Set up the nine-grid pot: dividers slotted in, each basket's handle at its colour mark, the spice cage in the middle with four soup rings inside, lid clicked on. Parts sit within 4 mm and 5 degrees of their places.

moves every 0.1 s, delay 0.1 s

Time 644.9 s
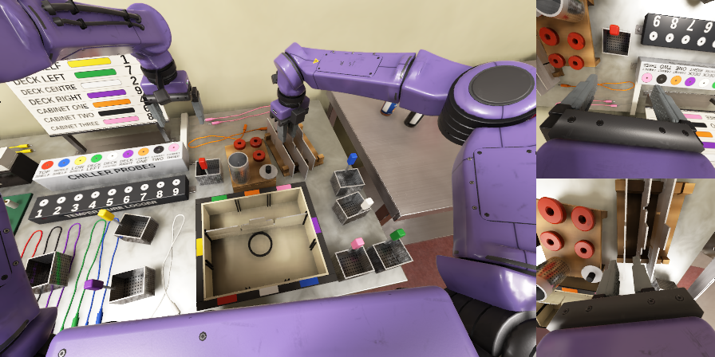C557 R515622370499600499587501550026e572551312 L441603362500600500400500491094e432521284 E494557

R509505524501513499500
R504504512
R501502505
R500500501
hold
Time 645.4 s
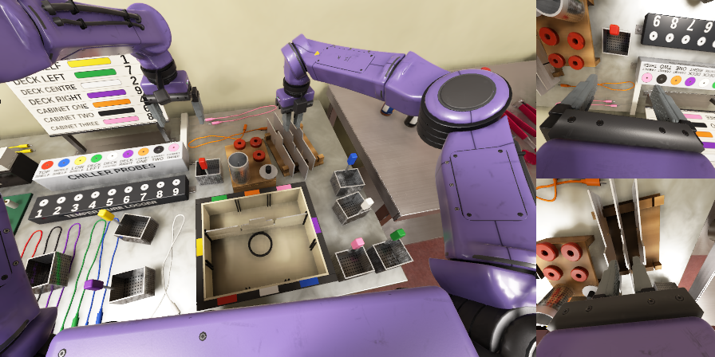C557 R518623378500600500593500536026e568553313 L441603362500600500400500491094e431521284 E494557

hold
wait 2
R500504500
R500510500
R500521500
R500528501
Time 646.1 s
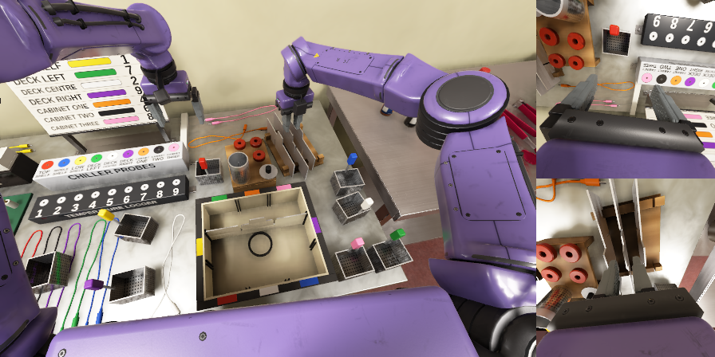C557 R518626378500600500593500536026e568555313 L441603362500600500400500491094e432521284 E494557

R500528500
R500520500
R500511499
hold
hold
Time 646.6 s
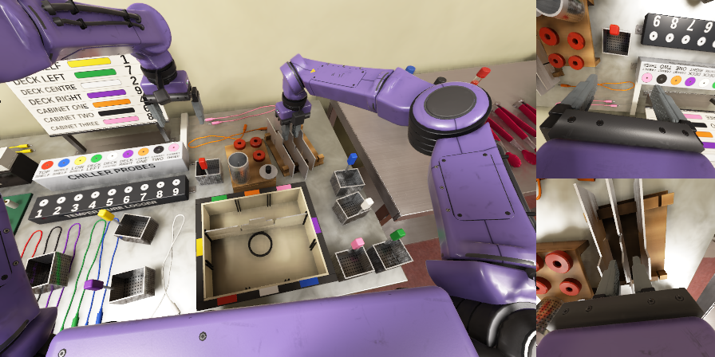C557 R518634378500600500593500536026e568559314 L441603362500600500400500491094e431521284 E494557

R500500500
hold
R500500500500500500474
hold
hold
hold
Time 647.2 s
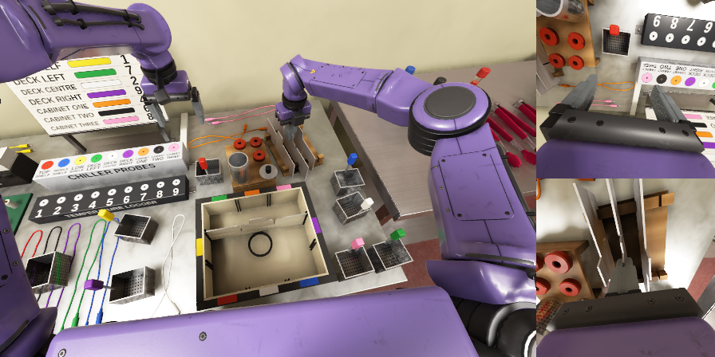C557 R518635378500600500593500536002e568559314 L441603362500600500400500491094e432521284 E494557

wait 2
R500491500
R500481500
R500464500500499500500
R500452498500498500500
R498442491500494501500
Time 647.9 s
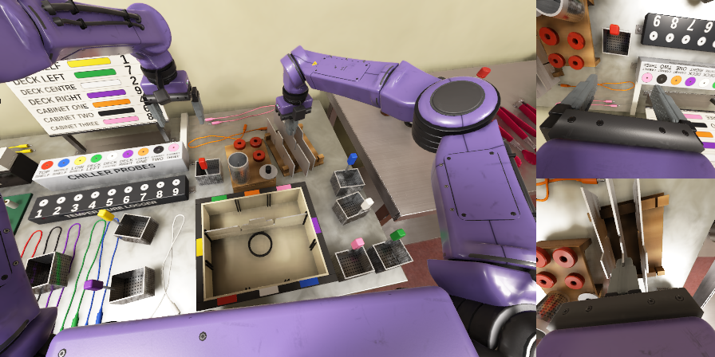C557 R518625378500600500593500537002e569554313 L441604362500600500400500491094e431521283 E494557

R496438482500489501500
R492442469500484501500
R490450457500480500500
R488462447500478501500
R487471442500476501500
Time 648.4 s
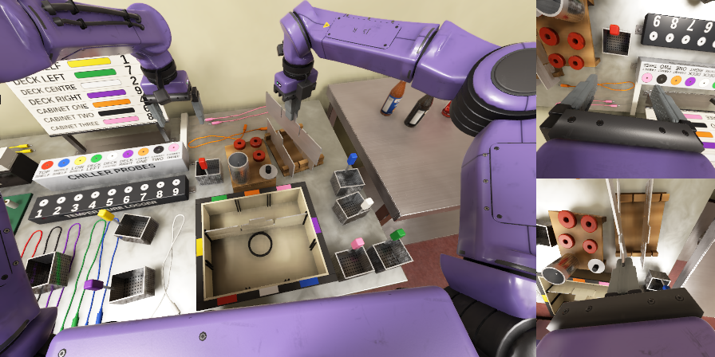C557 R515602365499600501582500558002e576540307 L441603362500600500400500491094e431521284 E494557

R487480440499476501500e521480483
R486486439499476501500
R486491439499476501500
R486494438500476501500
R486497438500476501500
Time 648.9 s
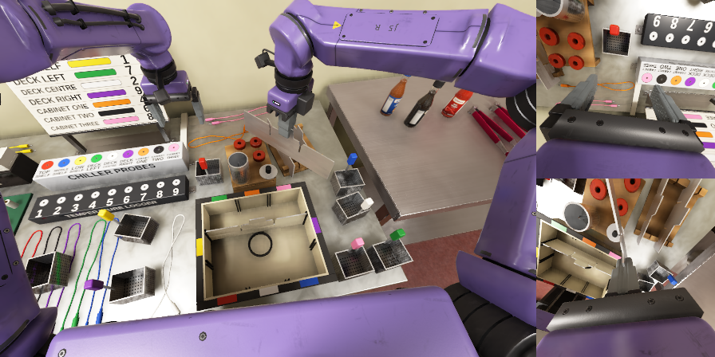C557 R509596339497600500556501583002e584534300 L441604362500600500400500491094e431521284 E494557

R486499438500476501500
R486501438499475501500
R486502439500475501500
R486504439500476501500
R486507438500476501500
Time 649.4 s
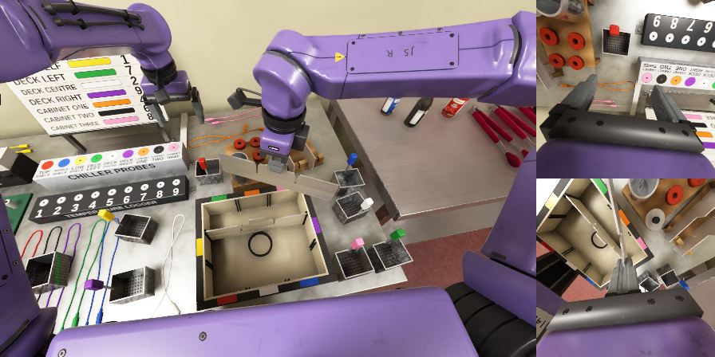C557 R503596313496600500523501597002e587532297 L441604362500600500400500491094e431521284 E494557

R486511438500476501500
R486515440500476501500
R487524445500477502500
R489532452500480502500
R493534468500486501500
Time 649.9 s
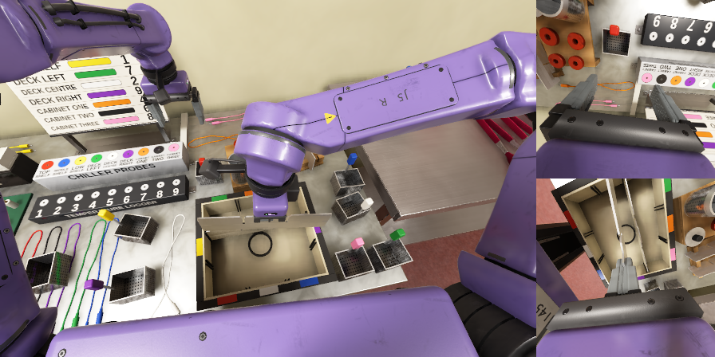C557 R497604288495600499489500599002e581532300 L441604362500600500400500491094e432521284 E494557

R496529483500492501500
R499518494
hold
hold
hold
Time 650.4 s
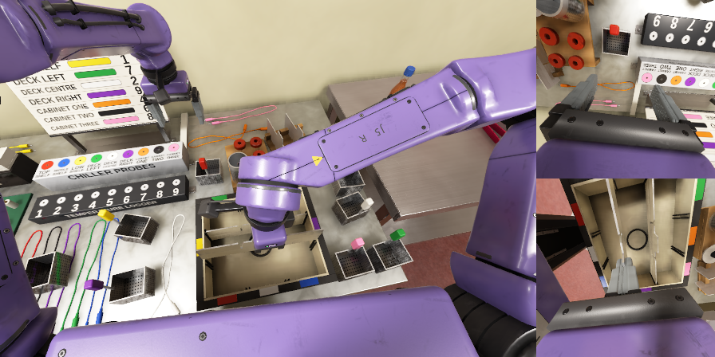C557 R496612284494600499482500598002e578534303 L441604362500600500400500491094e431521284 E494557

hold
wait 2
R499504500
R499509499
R500513499
R502514500
